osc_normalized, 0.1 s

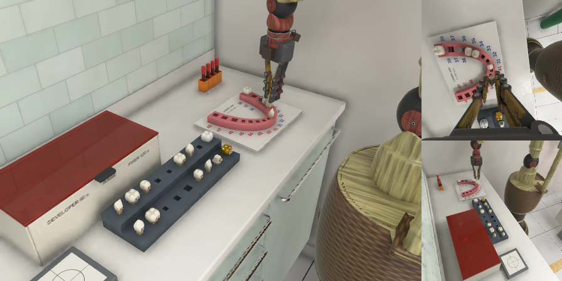R 469 -165 132, 1 1 -100, -97 22 0, 15. Camera 30 828 710, 45 -68 -58, -83 -56 0

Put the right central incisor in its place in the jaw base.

[-0.001, 0.001, -0.022, 0.004, -0.002, -0.003, 1.00]
